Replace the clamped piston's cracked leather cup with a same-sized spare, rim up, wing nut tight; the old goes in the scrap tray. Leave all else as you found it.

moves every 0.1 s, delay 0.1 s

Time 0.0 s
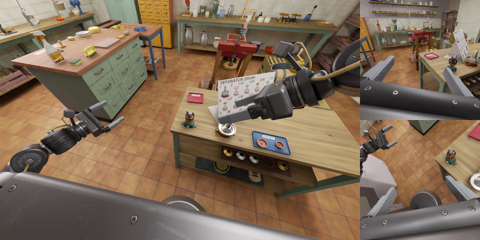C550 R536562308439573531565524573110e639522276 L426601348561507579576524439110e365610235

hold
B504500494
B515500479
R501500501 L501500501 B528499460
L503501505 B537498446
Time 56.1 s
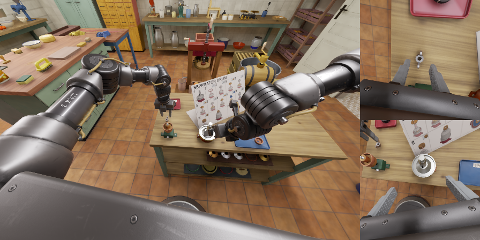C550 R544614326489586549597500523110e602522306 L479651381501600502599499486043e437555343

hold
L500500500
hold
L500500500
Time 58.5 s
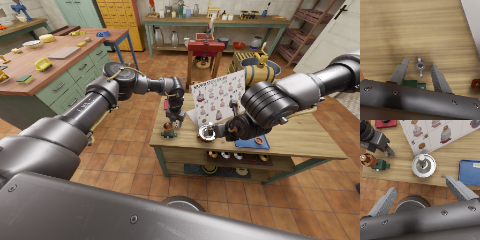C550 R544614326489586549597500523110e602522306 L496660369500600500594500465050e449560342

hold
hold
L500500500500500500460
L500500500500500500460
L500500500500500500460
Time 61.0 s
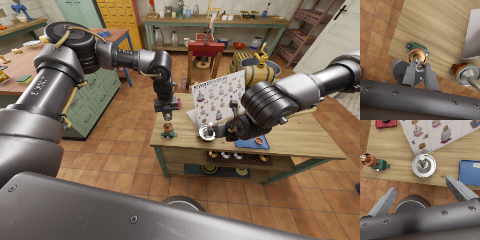C550 R544614326489586549597500523110e603523306 L485626353501600500599499516019e430535341

L500512499
hold
hold
hold
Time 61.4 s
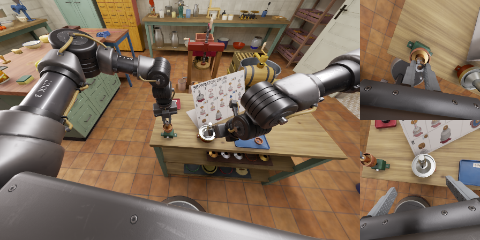C550 R544614326489586549597500523110e602523306 L484631351500600500598500518019e429538341

hold
L501501501
L501502501
L501504501
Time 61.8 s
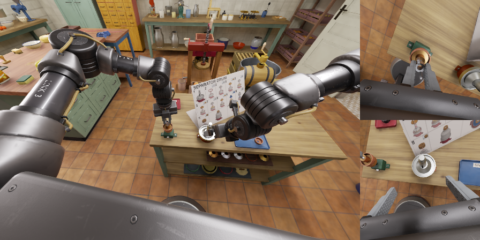C550 R544614326489586549597500523110e602523306 L484631352500600500598500518019e429538341

L500505500
L500506500
L500506500
L500504500
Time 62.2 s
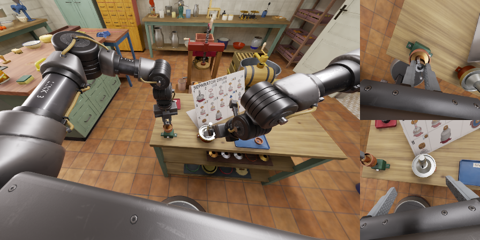C550 R544614326489586549597500523110e602523306 L484633352500600500598500518019e429539342

L500502500
hold
hold
L500501500500522500500
L500501500500545500500
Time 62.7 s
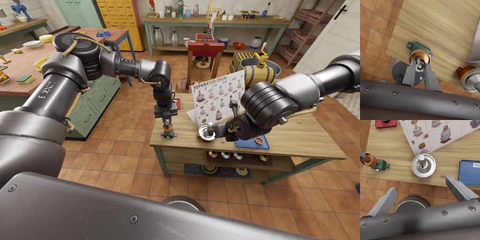C550 R544614326489586549597500523110e602523306 L484634352500600500599500517019e430540342

L500501500500561500500
L500501500500559500537
L500501500500540500500e503492499
L500501500500518500500
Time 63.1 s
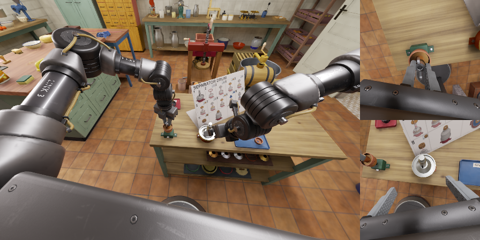C550 R544614326489586549597500523110e602523306 L484634352500600500585500447026e431538342

hold
hold
hold
L499499500
L497494502
